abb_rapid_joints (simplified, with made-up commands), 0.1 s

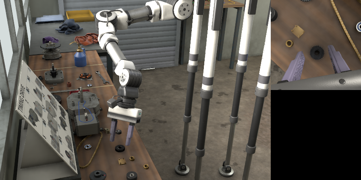R joints -17 85 -109 94 -118 56 57, 515 548 40, 18 38 -91, 91 -41 1, 51. Torso joints 635. Base. Camera 491 1485 690, -3 -90 -43, -100 3 0
MoveAbsJ [-16.7,85.4,-108.8,94.2,-118.3,56.2,56.8], v10, fine, tool0;
g_MoveTo 50.5;
Set_torso [635.1];
Set_base [0.0,0.0,0.0];

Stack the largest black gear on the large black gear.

MoveAbsJ [-17.0,84.0,-109.8,93.1,-119.8,55.2,57.1], v150, fine, tool0;
